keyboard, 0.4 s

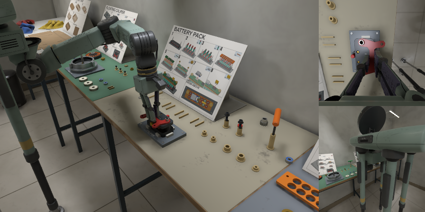R -46 487 753, 7 99 -10, -82 0 -57, 12. Base. Camera 572, -3 52 86, 100 5 0

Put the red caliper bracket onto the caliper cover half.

> z10
